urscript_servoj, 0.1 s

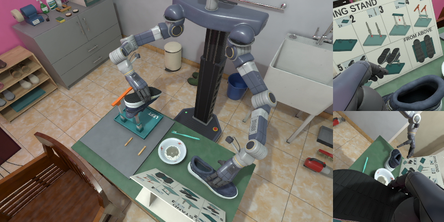R joints 35 79 -65 76 100 -85 -54, 529 -100 291, 9 1 -100, -3 100 1, 85, tips 15 -2 124, 21 98 126, 3 97 125, -12 96 122, -28 98 106. L joints 61 62 -63 51 86 -62 -16, 601 419 137, 0 -42 -91, -100 -1 0, 96, tips 15 12 123, 21 -105 124, 4 -106 125, -13 -106 121, -28 -104 102. Torso joints 681. Base. Camera 954 459 1039, -45 -40 -80, -62 78 -5
servoj([0.6132, 1.3776, -1.1320, 1.3337, 1.7456, -1.4807, -0.9474]) # right
rq_move(30) # right
set_thumb([0.015, -0.002, 0.124]) # right
set_index([0.021, 0.098, 0.126]) # right
set_middle([0.003, 0.097, 0.125]) # right
set_ring([-0.012, 0.096, 0.122]) # right
set_little([-0.028, 0.098, 0.106]) # right
servoj([1.0584, 1.0829, -1.0950, 0.8892, 1.4987, -1.0846, -0.2874]) # left
rq_move(0) # left
set_thumb([0.015, 0.012, 0.123]) # left
set_index([0.021, -0.105, 0.124]) # left
set_middle([0.004, -0.106, 0.125]) # left
set_ring([-0.013, -0.106, 0.121]) # left
set_little([-0.028, -0.104, 0.102]) # left
set_torso([0.681])
set_base([0.000, 0.000, 0.0000])

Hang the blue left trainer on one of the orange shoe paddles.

servoj([0.5567, 1.3972, -1.1296, 1.2152, 1.7775, -1.5321, -0.9659]) # right
rq_move(70) # right
set_thumb([0.013, 0.037, 0.121]) # right
set_index([0.021, 0.082, 0.128]) # right
set_middle([0.004, 0.084, 0.124]) # right
set_ring([-0.012, 0.090, 0.123]) # right
set_little([-0.028, 0.097, 0.106]) # right
servoj([1.0588, 1.0831, -1.0954, 0.8898, 1.4983, -1.0854, -0.2866]) # left
set_thumb([0.015, 0.011, 0.124]) # left
set_index([0.021, -0.106, 0.124]) # left
set_ring([-0.013, -0.106, 0.122]) # left
set_little([-0.028, -0.103, 0.103]) # left
set_base([0.000, 0.000, 0.0001])
